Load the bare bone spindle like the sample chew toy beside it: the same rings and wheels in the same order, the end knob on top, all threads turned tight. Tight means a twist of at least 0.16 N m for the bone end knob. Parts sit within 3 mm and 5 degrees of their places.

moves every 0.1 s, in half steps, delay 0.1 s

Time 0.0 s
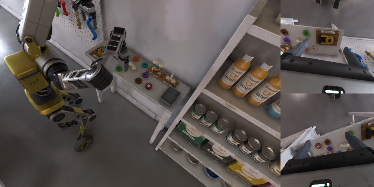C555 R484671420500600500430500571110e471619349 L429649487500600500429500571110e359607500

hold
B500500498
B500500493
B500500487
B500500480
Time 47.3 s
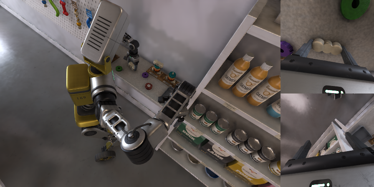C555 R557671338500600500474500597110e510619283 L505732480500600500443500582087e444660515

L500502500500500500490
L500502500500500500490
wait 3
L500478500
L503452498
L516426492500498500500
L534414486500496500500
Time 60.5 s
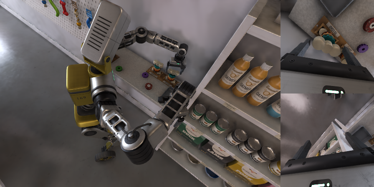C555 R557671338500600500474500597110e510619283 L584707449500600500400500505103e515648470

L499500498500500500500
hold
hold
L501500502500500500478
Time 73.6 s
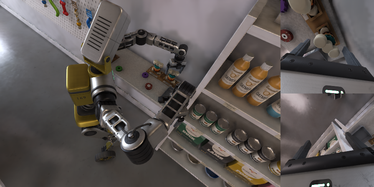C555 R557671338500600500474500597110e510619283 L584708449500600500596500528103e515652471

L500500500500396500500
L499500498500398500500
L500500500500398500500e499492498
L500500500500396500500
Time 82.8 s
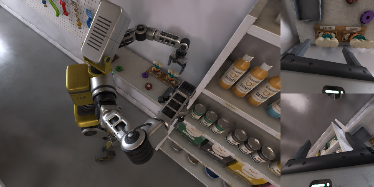C555 R557671338500600500474500597110e510619283 L581694446500600500433500575103e514643470

L448468434
L449474435
L459482450
L473488467e493482497
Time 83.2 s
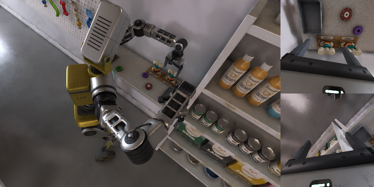C555 R557671338500600500474500597110e510619283 L571687432500600500433500575103e511637472

L487494485
hold
hold
hold
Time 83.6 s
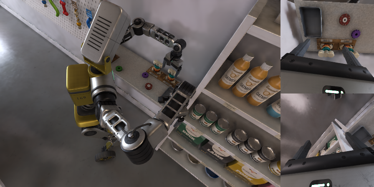C555 R557671338500600500474500597110e510619283 L568686429500600500433500575103e510634471

hold
hold
hold
hold
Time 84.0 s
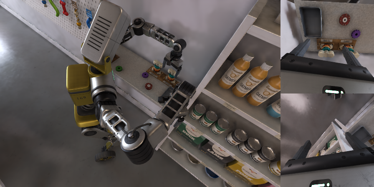C555 R557671338500600500474500597110e510619283 L568686429500600500433500575103e510634471

hold
hold
hold
hold
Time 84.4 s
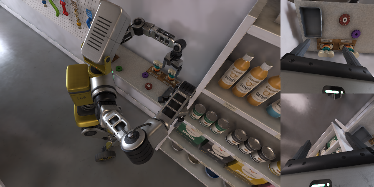C555 R557671338500600500474500597110e510619283 L568686429500600500433500575103e510634471

done
